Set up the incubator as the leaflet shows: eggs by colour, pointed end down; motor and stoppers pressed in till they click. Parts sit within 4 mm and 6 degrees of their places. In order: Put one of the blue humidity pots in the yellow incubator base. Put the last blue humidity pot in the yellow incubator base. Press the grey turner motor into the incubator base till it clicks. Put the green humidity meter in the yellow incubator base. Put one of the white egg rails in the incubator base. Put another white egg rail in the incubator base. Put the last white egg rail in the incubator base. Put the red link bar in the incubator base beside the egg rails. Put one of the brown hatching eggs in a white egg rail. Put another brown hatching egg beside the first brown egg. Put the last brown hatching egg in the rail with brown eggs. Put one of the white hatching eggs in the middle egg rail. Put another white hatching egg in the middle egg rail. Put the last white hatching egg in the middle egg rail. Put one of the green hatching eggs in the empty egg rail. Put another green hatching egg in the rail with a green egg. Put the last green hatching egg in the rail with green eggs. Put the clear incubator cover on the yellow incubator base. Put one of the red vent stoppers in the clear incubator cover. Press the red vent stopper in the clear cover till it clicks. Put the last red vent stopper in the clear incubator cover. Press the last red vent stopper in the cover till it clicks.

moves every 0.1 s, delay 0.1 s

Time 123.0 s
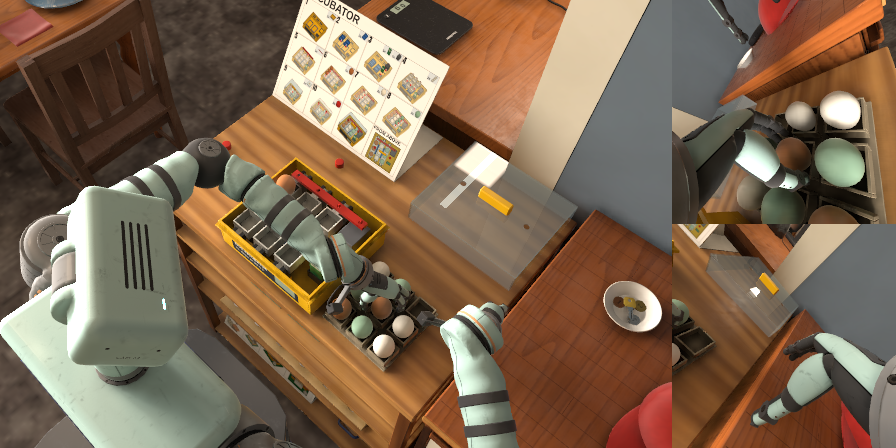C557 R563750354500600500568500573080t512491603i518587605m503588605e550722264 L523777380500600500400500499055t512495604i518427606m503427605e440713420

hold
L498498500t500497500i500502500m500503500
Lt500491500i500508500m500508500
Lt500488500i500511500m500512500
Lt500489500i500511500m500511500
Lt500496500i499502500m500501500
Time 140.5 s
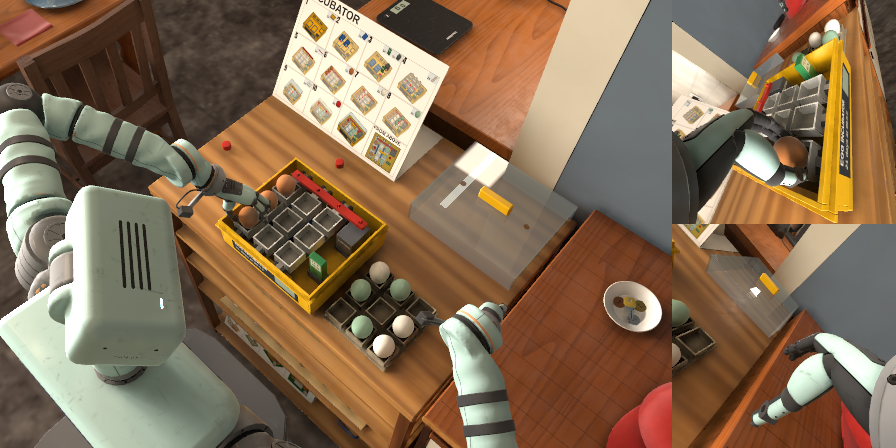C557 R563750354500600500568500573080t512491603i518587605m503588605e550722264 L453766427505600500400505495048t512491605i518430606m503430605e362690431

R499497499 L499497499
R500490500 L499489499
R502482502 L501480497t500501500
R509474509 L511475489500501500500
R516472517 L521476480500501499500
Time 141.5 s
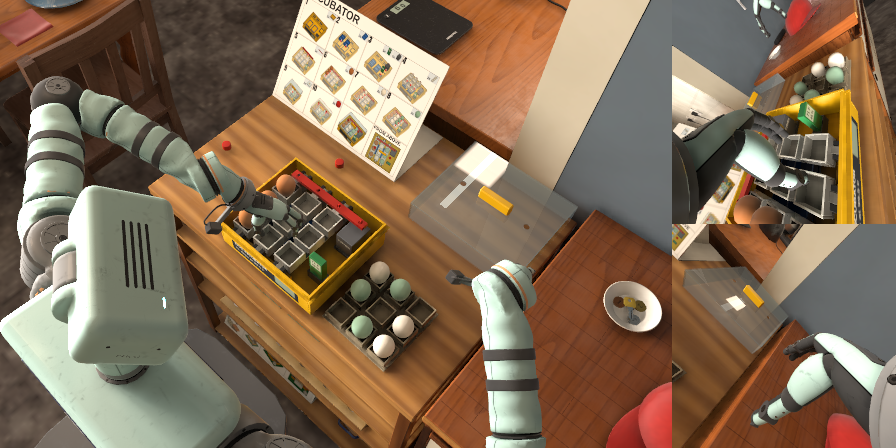C557 R574738367499600499568501573080t512491603i518587605m503588605e554717278 L473755408507600500400507497052t512493605i518428606m503428605e378691436

L538498460500501497500e555519503
L539498461t500501500
L539499462500500498500m500499500
L539499463500500498500
L539499463500501498500i500499500
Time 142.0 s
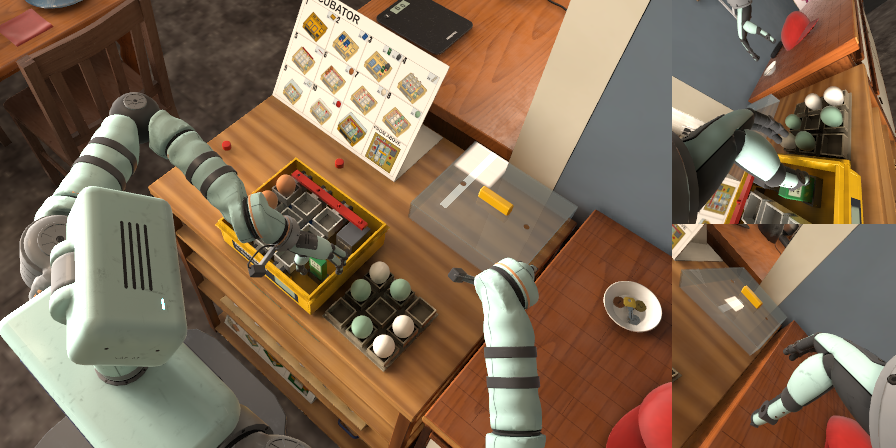C557 R575738367500600500568500573080t512491603i518587605m503588605e554717279 L495755387510599500401510497054t513494605i518427606m503427605e409701437

L538498463500501497500
L538499462t500501500
L537502463500500498500e545507473
L534505466501501498500
L527513474500501498500
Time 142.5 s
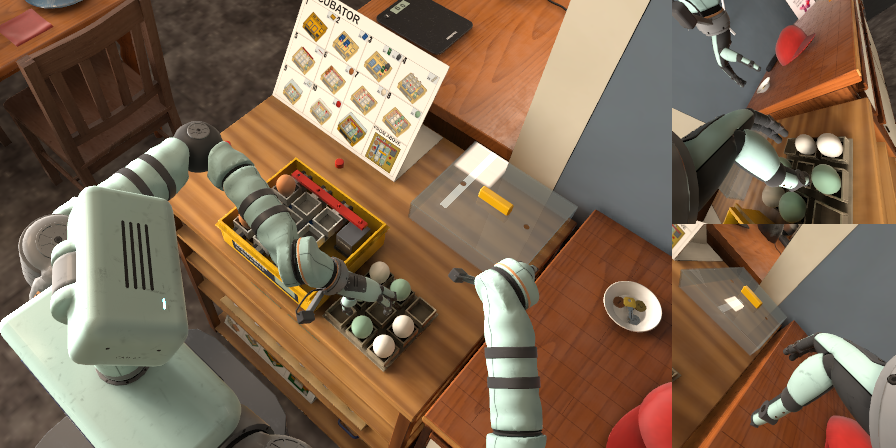C557 R575738367500600500568500573080t512491603i518587605m503588605e554717279 L516756366513599500401513498055t513495605i518427606m503427605e437706424

L518521483
L508521492
L501516498
L499508501
hold
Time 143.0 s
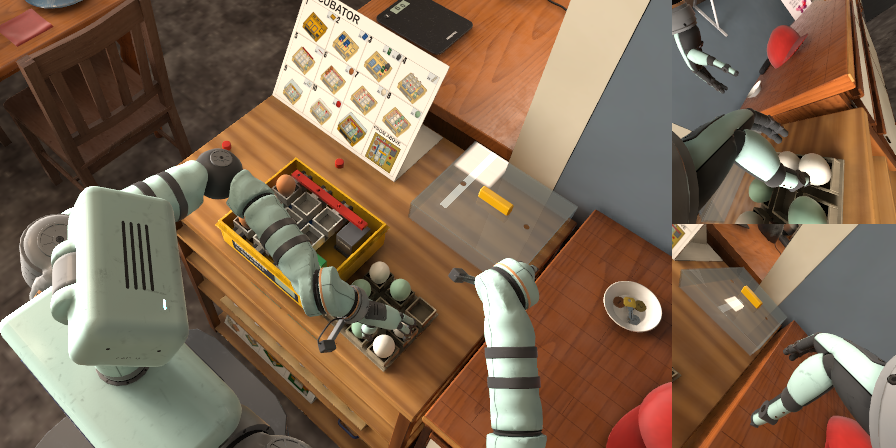C557 R575738367500600500568500573080t512491603i518587605m503588605e554717279 L524765359514599500401514499056t513495605i518427606m503427605e446714415

hold
hold
hold
hold
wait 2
R498497501 L498498500
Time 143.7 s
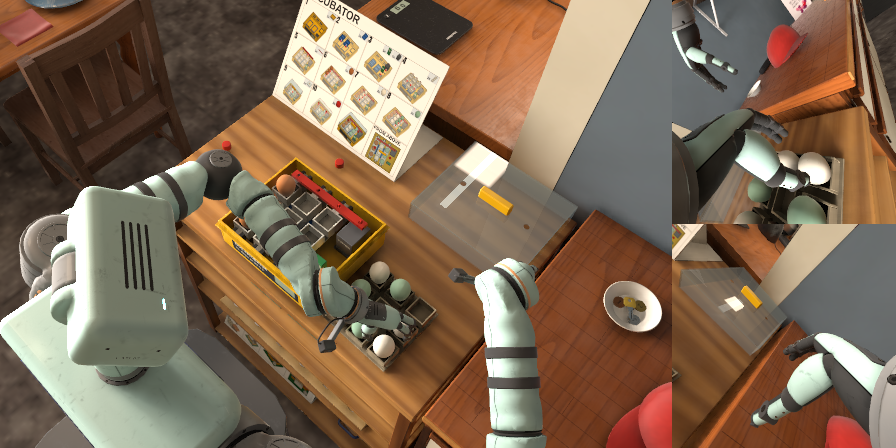C557 R575738367500600500568500573080t512491603i518587605m503588605e554717279 L524765359514599500401514499056t513495605i518427606m503427605e446714415

hold
R498498500
L498499500
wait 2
R498498500 L497506500501500499500
L496515501
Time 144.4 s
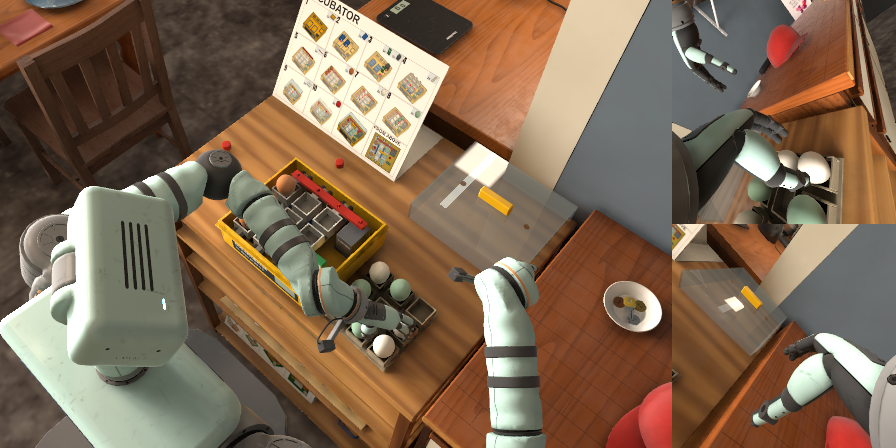C557 R575738367500600500568500573080t512491603i518587605m503588605e554717279 L523767359515599500401515499056t513495605i518427606m503427605e445716415

L496520501500500499500
L497521500500500499500
L498518499e499510497
L498512499
L499505500
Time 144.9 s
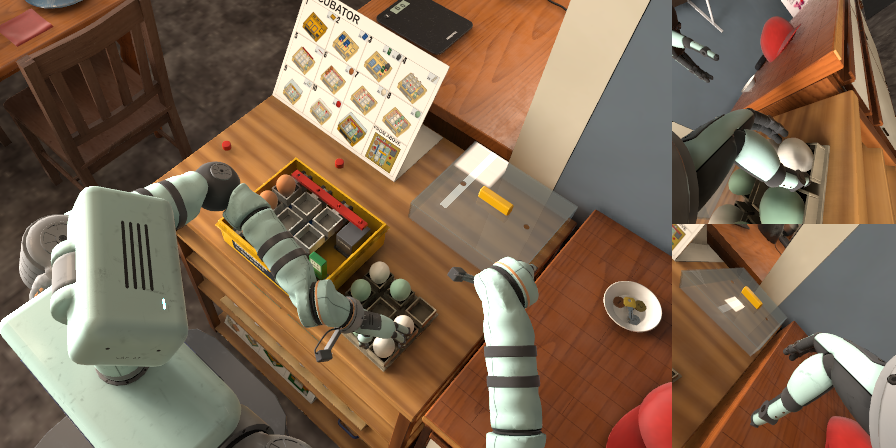C557 R574738367500600500568500573080t512491603i518587605m503588605e554717279 L523777359516599501401516499056t513495605i518427606m503427605e444722414

hold
hold
L498498500t500498500i500502500m500503500
Lt500492500i500508500m500508500
Lt500488500i500511500m500512500
Lt500489500i500511500m500511500
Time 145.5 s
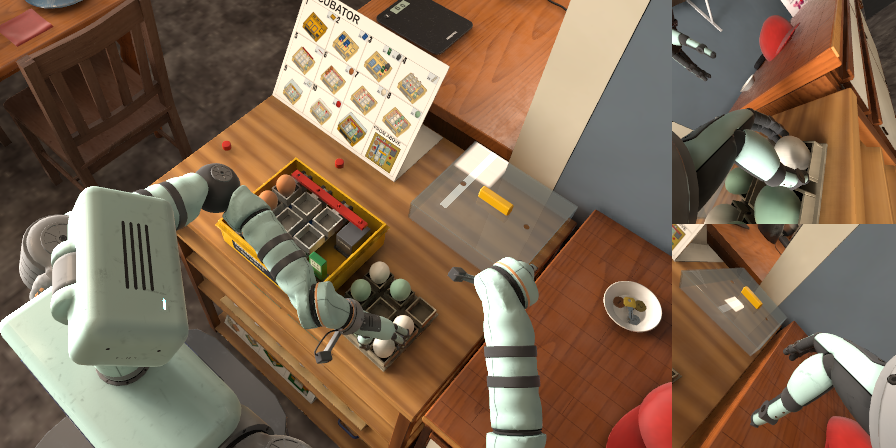C557 R574738367500600500568500573080t512491603i518587605m503588605e554717279 L523778359516599501401516499047t513491605i518431606m503432605e444722414

Lt500497500i500505500m500505500
Li500501500m500500499
Lt500495499i500503499m500501499
Lt500490498i500506499m500502499
L499497500t500489498m500503499
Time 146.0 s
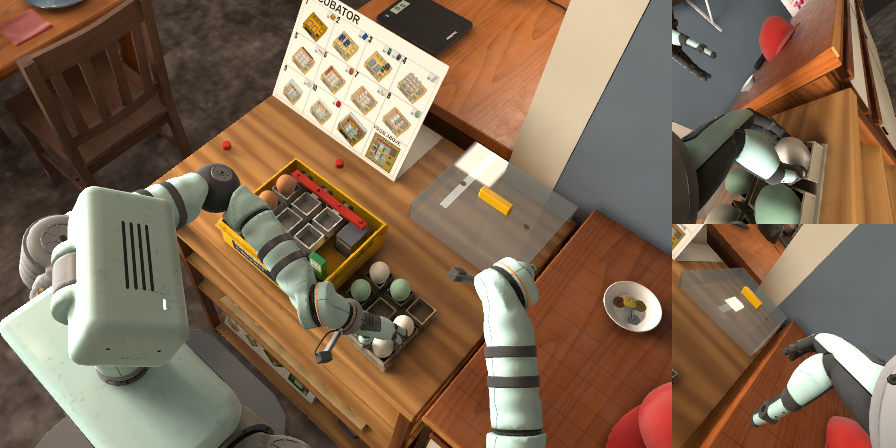C557 R574738367500600500568500573080t512491603i518587605m503588605e554717279 L523778359516599501401516499037t513486605i518437605m503437605e444722414

L499490500t501489498i499508498m500505499
L498480500
L497468503
L495459507i500507499
L489460518500499500500e490470518
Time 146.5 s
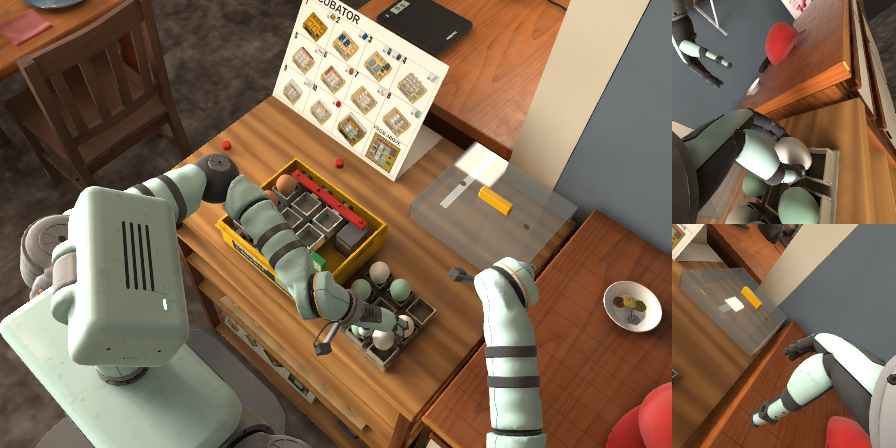C557 R574738367500600500568500573080t512491603i518587605m503588605e554717279 L522765361516599501401516499035t513485604i518438605m503438605e443715417

L483466530
L479475538
L477484543
L476492545
L475496546500499500500
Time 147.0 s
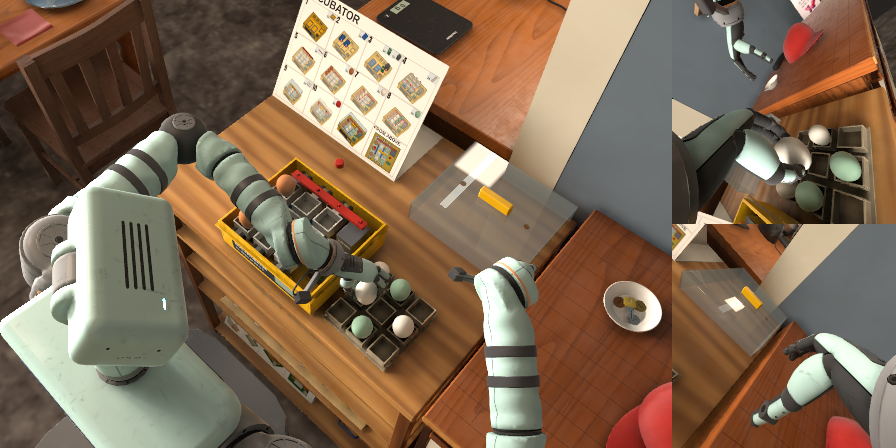C557 R574738367500600500568500573080t512491603i518587605m503588605e554717279 L513754380516599501401516498035t513485604i518438605m503438605e431705428

L475498546
L475499545
L476499545500499501500e460486510
L476498545e462484507
L476498545e464486504
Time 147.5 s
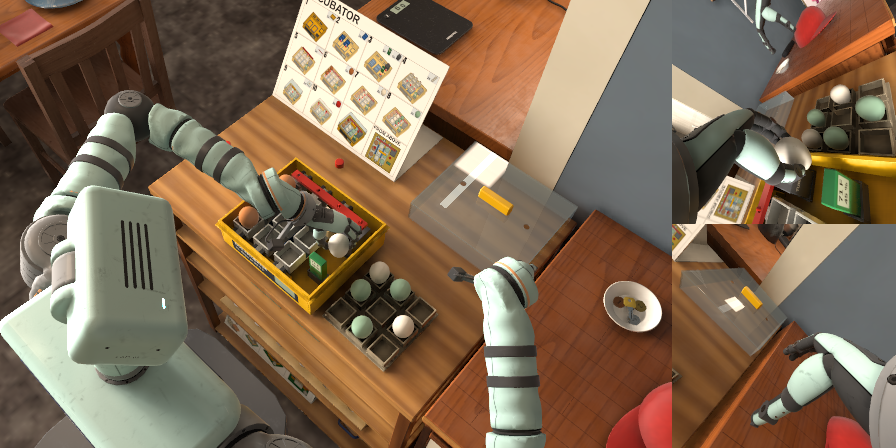C557 R574738367500600500568500573080t512491603i518587605m503588605e554717279 L500754405516599501401516497035t513485604i518438605m503438605e407700437

L476499545e466487502
L476500544500499500500e471487500
L477500543
L480501537
L484502530
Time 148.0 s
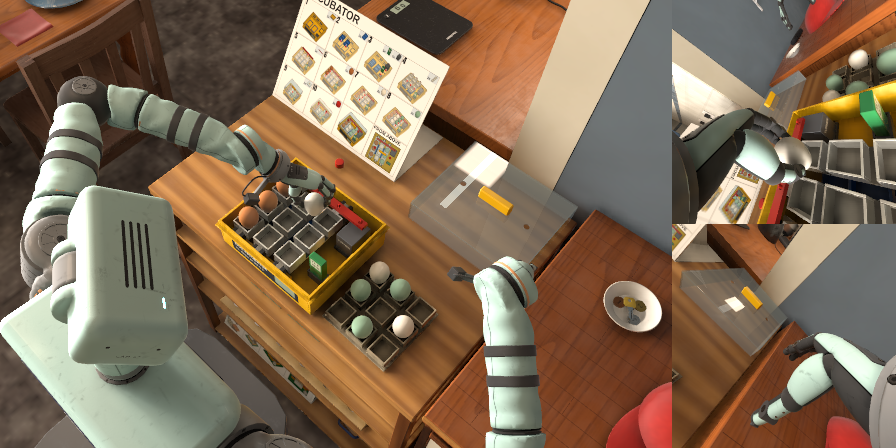C557 R574738367500600500568500573080t512491603i518587605m503588605e554717279 L488754430516599501401516496035t513485604i518438605m503438605e389693438

L489504520
L493505511
L496503504
hold
hold
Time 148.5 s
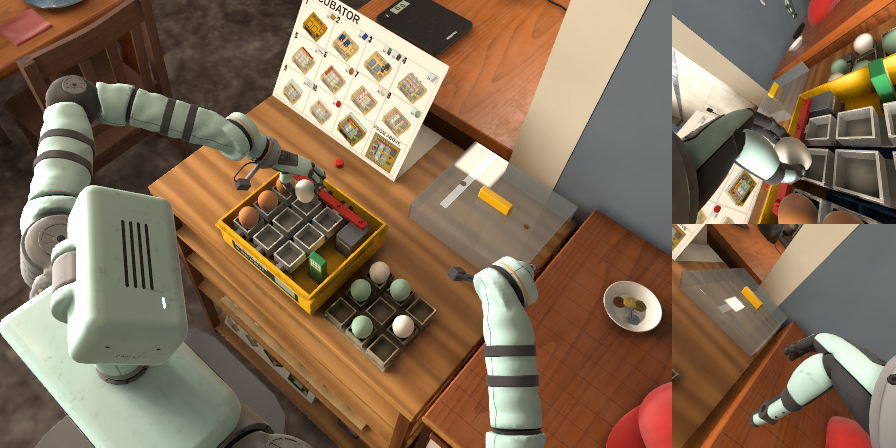C557 R574738367500600500568500573080t512491603i518587605m503588605e554717279 L483757438516599501401516496035t513485604i518438605m503438605e384692437

hold
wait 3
L500499498t499489498
hold
hold
hold
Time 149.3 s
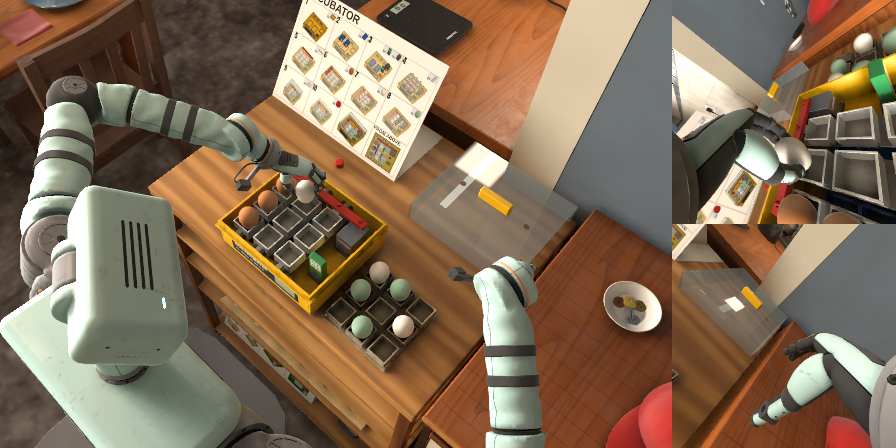C557 R574738367500600500568500573080t512491603i518587605m503588605e554717279 L484757438516599501401516496035t512485604i518438605m503438605e385692437

L500503498500499498500
L500507498500499497500
L500509499500500498500
L499510499t502489499i499507499m501505499
L499510499
